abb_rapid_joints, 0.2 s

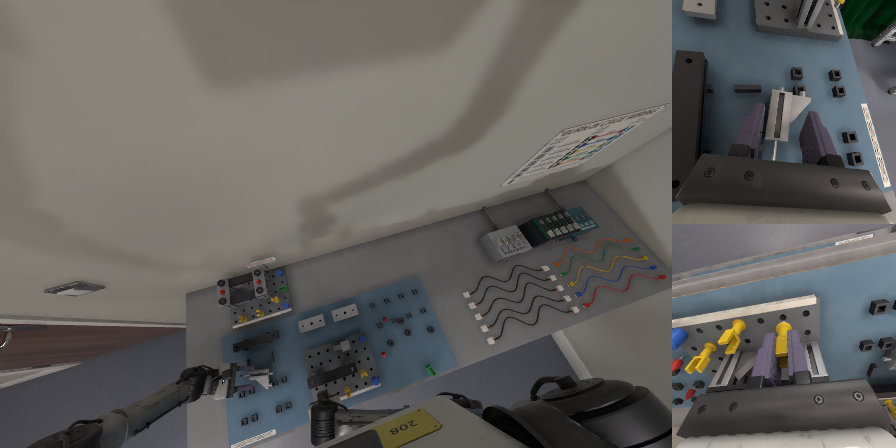R joints -15 4 -73 85 -14 -77 76, 24 73 100, 0 -1 -100, 2 100 -1, 12. L joints 27 48 -111 62 -12 46 -158, 172 317 75, -23 -78 -58, -97 23 8, 44. Torso joints 744. Base. Camera 218 -19 1011, 41 -13 -90, -30 -95 0
T_ROB_R: MoveAbsJ [-14.9,3.6,-72.6,84.5,-13.6,-77.3,76.2], vmax, fine, tool0;
T_ROB_R: g_MoveTo 11.6;
T_ROB_L: MoveAbsJ [27.4,47.8,-110.7,62.5,-11.9,46.4,-158.3], vmax, fine, tool0;
T_ROB_L: g_MoveTo 43.5;
Set_torso [743.8];
Set_base [0.0,0.0,0.0];

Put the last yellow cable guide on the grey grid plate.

T_ROB_R: MoveAbsJ [-14.6,3.0,-72.3,81.6,-13.5,-74.9,76.4], vmax, fine, tool0;
T_ROB_R: g_MoveTo 0.4;
